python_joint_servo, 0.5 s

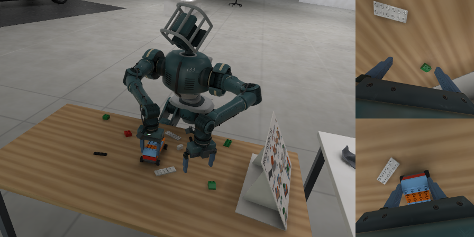R joints 95 -10 -104 44 105 -83 40, 548 67 72, 0 0 -100, 21 -98 0, 63. L joints 106 41 -116 71 -73 80 -106, 563 306 96, 1 -1 -100, -75 66 -1, 110. Torso joints 232. Base. Camera 1407 548 828, -80 -33 -50, -42 90 7
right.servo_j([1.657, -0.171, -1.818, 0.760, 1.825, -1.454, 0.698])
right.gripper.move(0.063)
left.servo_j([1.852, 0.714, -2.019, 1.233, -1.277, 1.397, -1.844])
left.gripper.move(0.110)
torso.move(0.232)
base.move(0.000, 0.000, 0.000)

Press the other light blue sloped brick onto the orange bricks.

right.servo_j([1.665, -0.161, -1.804, 0.778, 1.823, -1.463, 0.707])
right.gripper.move(0.053)
left.servo_j([1.857, 0.716, -2.018, 1.236, -1.276, 1.401, -1.842])
torso.move(0.230)
